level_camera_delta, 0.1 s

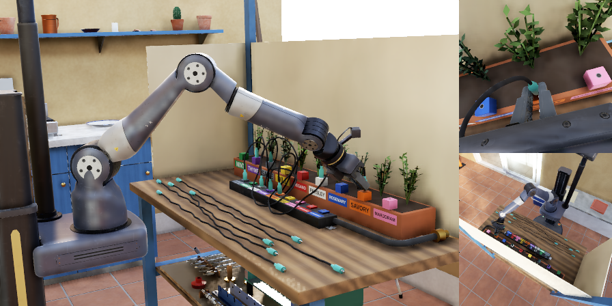R 351 390 1533, 64 70 32, 45 -1 -89, 12. Base. Camera 505, -1 19 98, 100 4 0

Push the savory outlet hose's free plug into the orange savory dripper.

R500501500500500500515 B500500500
